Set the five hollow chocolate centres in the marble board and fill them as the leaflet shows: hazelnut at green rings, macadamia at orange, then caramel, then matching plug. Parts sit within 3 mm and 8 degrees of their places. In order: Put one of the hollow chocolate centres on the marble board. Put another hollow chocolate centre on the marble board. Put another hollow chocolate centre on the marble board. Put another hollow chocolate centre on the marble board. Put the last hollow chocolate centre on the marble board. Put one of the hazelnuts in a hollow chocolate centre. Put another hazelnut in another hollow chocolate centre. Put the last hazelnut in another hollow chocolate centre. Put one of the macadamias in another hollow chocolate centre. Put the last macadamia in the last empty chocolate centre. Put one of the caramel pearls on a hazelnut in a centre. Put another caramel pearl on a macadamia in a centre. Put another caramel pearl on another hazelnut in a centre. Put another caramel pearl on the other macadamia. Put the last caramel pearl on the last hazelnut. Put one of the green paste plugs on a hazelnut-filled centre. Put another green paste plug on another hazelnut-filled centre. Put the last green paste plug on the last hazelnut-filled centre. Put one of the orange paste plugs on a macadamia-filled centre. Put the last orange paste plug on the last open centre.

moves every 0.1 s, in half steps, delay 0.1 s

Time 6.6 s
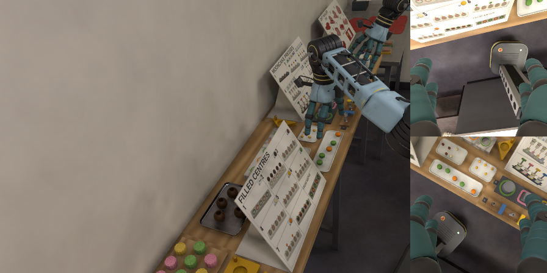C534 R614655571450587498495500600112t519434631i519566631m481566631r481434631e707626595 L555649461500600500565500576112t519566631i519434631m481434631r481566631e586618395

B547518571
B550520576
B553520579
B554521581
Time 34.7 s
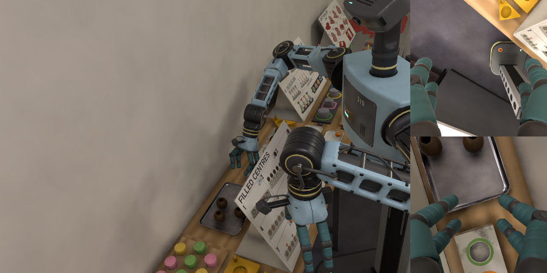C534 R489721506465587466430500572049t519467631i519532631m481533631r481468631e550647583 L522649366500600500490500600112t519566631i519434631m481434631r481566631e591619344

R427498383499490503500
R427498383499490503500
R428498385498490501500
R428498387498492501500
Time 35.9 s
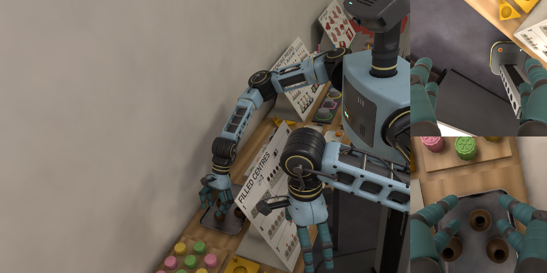C534 R463722465468587462424500565049t519467631i519532631m481533631r481468631e524654546 L522649366500600500490500600112t519566631i519434631m481434631r481566631e591619344

hold
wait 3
R502498506
hold
hold
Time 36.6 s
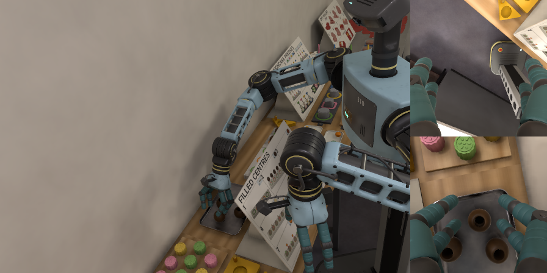C534 R463722466468587462424500565049t519467631i519532631m481533631r481468631e524654546 L522649366500600500490500600112t519566631i519434631m481434631r481566631e591619344

hold
R501510502
R500522500
R502534499499500503500
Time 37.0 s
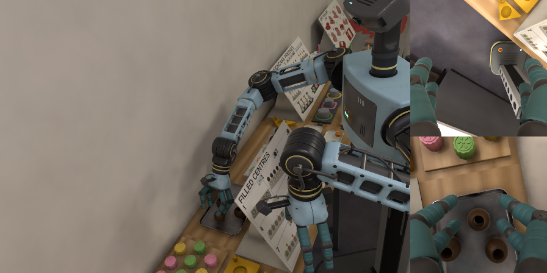C534 R463724466468587462424500565049t519467631i519532631m481533631r481468631e524654546 L522649366500600500490500600112t519566631i519434631m481434631r481566631e591619344

R502536499
R503534501
R501530504
R501524504
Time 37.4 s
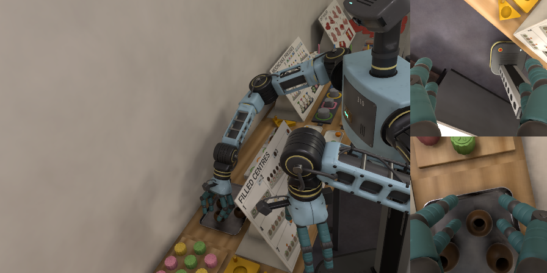C534 R463729465467586462424500565049t519467631i519532631m481533631r481468631e525657544 L522649366500600500490500600112t519566631i519434631m481434631r481566631e591619344

R503520503
hold
R503504501
hold
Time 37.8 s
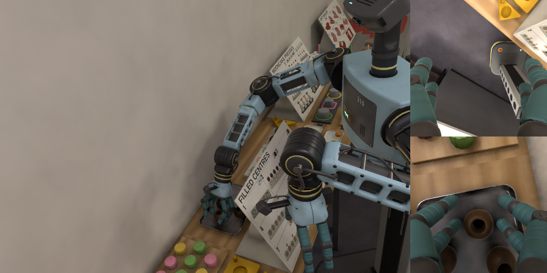C534 R463732465467586462424500565049t519467631i519532631m481533631r481468631e525659544 L522649366500600500490500600112t519566631i519434631m481434631r481566631e591619344

hold
Rt500505500i500495500m500495500r500505500
hold
Rt500505500i500495500m500495500r500505500
Rt500501500i500499500m500499500r500501500
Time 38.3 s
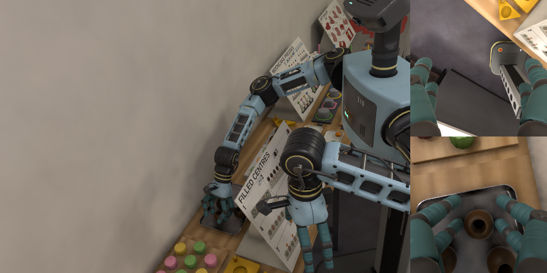C534 R463732465467586462424500565040t519472631i519528631m481529631r481472631e525659544 L522649366500600500490500600112t519566631i519434631m481434631r481566631e591619344

Rt500504499i500495499m500494499r500506499
Ri500495499
Rt500504499i500495499r500506499
hold
Rt500499501i500502501m500498500r500501500
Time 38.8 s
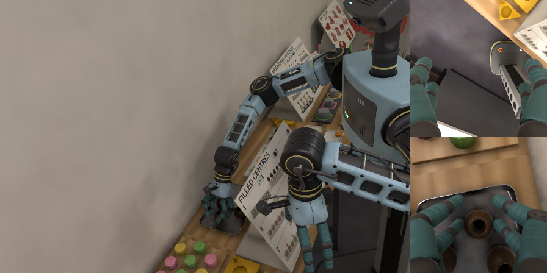C534 R463732465467586462424500565034t519475631i519525631m481528631r481473631e525659544 L522649366500600500490500600112t519566631i519434631m481434631r481566631e591619344

Rt500498501r500502500
Rm500497500
hold
R503496501m500496500r500503500
R503478501m500496500
R504456505
R517436524500502500500m500495500r500504499e501462540
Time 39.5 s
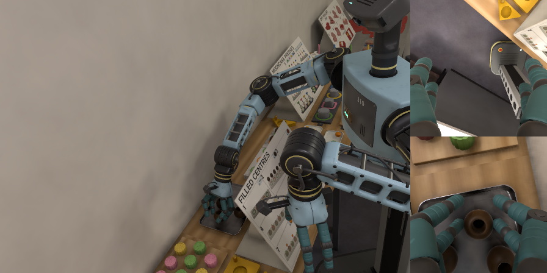C534 R463729465467586462424500565035t519474631i519526631m481527632r481472632e525657545 L522649366500600500490500600112t519566631i519434631m481434631r481566631e591619344

R534430550
R553440577499504498500m500495499r500505499
R567458600499506498500
R576478612499510498500r500506499
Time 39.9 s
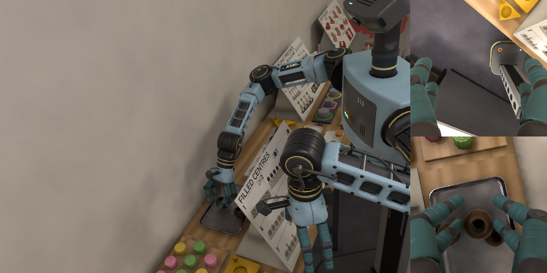C534 R470719476466586462425499566035t519474631i519526631m481527632r481472632e529651558 L522649366500600500490500600112t519566631i519434631m481434631r481566631e591619344

R579490617499510498500
R580498619499512498500
R580500619501512497500m500495498r500506498
R580502619501512497500r500507498
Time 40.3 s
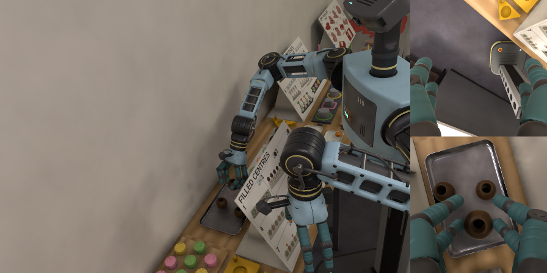C534 R482718495464586464430500571035t519474631i519526631m481527632r481473631e542648576 L522649366500600500490500600112t519566631i519434631m481434631r481566631e591619344

R582502618501512497500m500494498
R582502618499512498500
R582500618499512498500
R580502619501512497500m500493499
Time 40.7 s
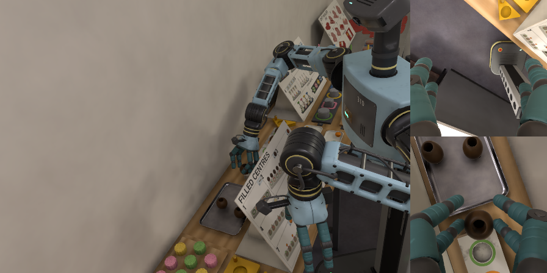C534 R495718514461586467435500576035t519474631i519526631m481527631r481473631e560645589 L522649366500600500490500600112t519566631i519434631m481434631r481566631e591619344

R579500617502512499500r500507499
R579502617502512499500
R581502616502510499500m500492499
R579504615499510498500e632460509
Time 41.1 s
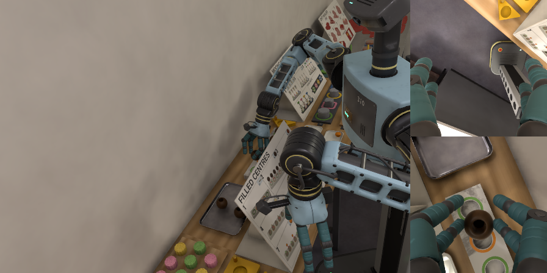C534 R508718533459586470440500580035t519474631i519526631m481527631r481473631e582638596 L522649366500600500490500600112t519566631i519434631m481434631r481566631e591619344

R574508608499508498500m500492498
R559518588r500508498
R544526563
R527522537502502499500m500492498
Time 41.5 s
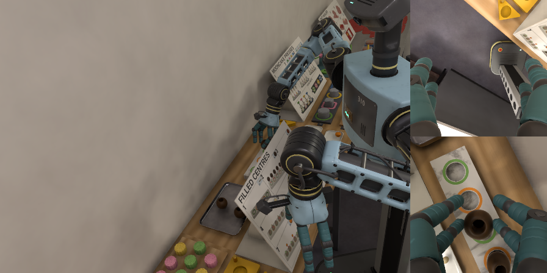C534 R518721548459586471443501582035t519474631i519526631m481527631r481473631e598633595 L522649366500600500490500600112t519566631i519434631m481434631r481566631e591619344

hold
Rr500509498
hold
hold
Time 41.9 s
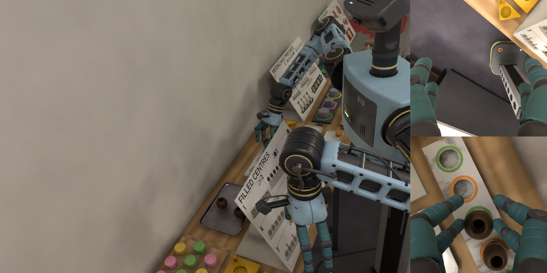C534 R520722550459587472443500582035t519474631i519526631m481527631r481473631e599632595 L522649366500600500490500600112t519566631i519434631m481434631r481566631e591619344

Rm500491498
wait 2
R501498497
Rr500510498
hold
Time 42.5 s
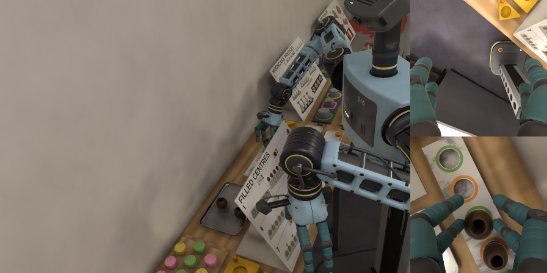C534 R520722550459587472443500582035t519474631i519526631m481527631r481473631e599632595 L522649366500600500490500600112t519566631i519434631m481434631r481566631e591619344

R502500499m500490498
hold
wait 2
R501510502r500510497
R501522502
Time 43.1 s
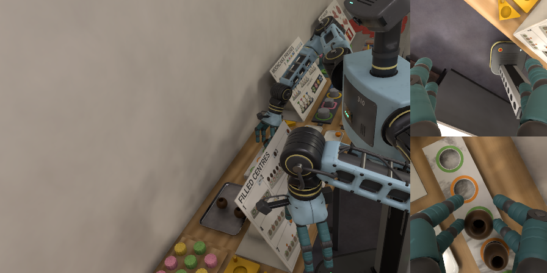C534 R520723550459587472443500582035t519474631i519526631m481526631r481473631e599632595 L522649366500600500490500600112t519566631i519434631m481434631r481566631e591619344

R501532502r500511497
R503532501
R503528501m500489498
R502520499
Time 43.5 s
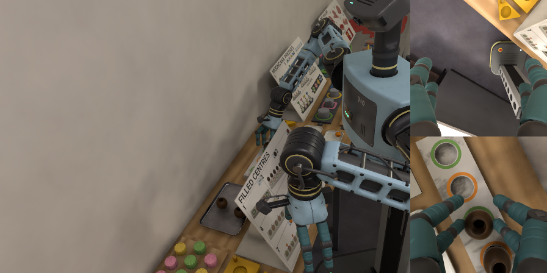C534 R519728550459587472443500582035t519474631i519526631m481527631r481474631e595634595 L522649366500600500490500600112t519566631i519434631m481434631r481566631e591619344

R502512499
R502506499m500489497
hold
hold
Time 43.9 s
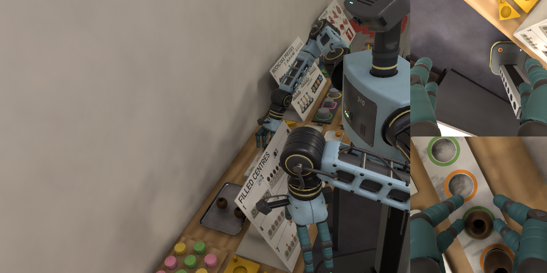C534 R519730550459587472443500582035t519474631i519526631m481526631r481474631e594634596 L522649366500600500490500600112t519566631i519434631m481434631r481566631e591619344

Rt500494500i500506500m500495498r500505499
Rt500493500i500507500m500497498r500502499
Rm500498498r500501499
Rt500497500m500499499r500500499
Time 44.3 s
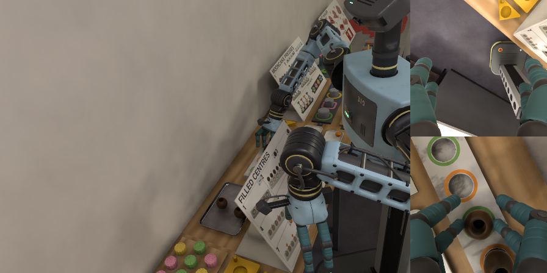C534 R519730550459587472443500582047t519468631i519531631m481527630r481473631e594634596 L522649366500600500490500600112t519566631i519434631m481434631r481566631e591619344

Rm500500499r500500499
Rm500501500r500499500
Rm500502500r500498500
Rm500503501r500498500
